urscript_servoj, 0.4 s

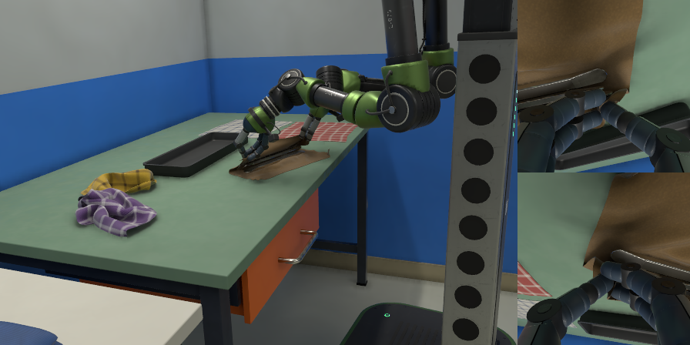R joints -44 -12 112 -59 -106 -59, 412 -106 858, 49 -12 -86, -11 97 -20, 0, tips 0 0 143, 12 6 145, -12 13 146. L joints -20 -17 117 -46 -68 -84, 475 162 857, 49 -12 -87, 47 87 14, 0, tips 0 6 142, 12 -7 145, -12 -8 146. Torso joints 648. Base. Camera -250 1322 1204, 49 -82 -28, -87 -50 -5
servoj([-0.7766, -0.2168, 1.9595, -1.0315, -1.8478, -1.0211]) # right
rq_move(255) # right
set_thumb([0.000, 0.000, 0.143]) # right
set_index([0.012, 0.006, 0.145]) # right
set_middle([-0.012, 0.013, 0.146]) # right
servoj([-0.3554, -0.2993, 2.0371, -0.8106, -1.1955, -1.4598]) # left
rq_move(255) # left
set_thumb([0.000, 0.006, 0.142]) # left
set_index([0.012, -0.007, 0.145]) # left
set_middle([-0.012, -0.008, 0.146]) # left
set_torso([0.648])
set_base([0.000, 0.000, 0.0000])

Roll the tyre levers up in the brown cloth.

servoj([-0.8807, -0.2551, 1.8823, -1.0937, -1.8702, -0.7347]) # right
rq_move(254) # right
set_thumb([0.000, 0.011, 0.138]) # right
set_index([0.012, -0.003, 0.142]) # right
set_middle([-0.012, 0.004, 0.142]) # right
servoj([-0.3699, -0.3941, 1.9996, -0.9333, -1.0494, -1.1557]) # left
set_thumb([0.000, -0.002, 0.139]) # left
set_index([0.012, 0.002, 0.141]) # left
set_middle([-0.012, 0.001, 0.141]) # left
set_base([0.000, 0.000, -0.0002])
